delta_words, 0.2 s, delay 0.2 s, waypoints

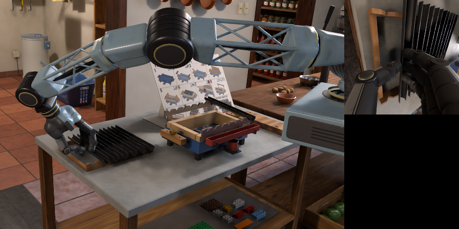R -274 558 1213, 43 82 38, 62 -58 54, 0, tips 0 -11 174, 30 9 177, 0 10 177, -30 10 177. Base. Camera 599, 2 33 94, 100 -5 0

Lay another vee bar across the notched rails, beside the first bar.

R right 3 up 43 away 2 tipnear 1 tipleft 1 open 1t500519491i500489496m500490496r500491496 B501500500
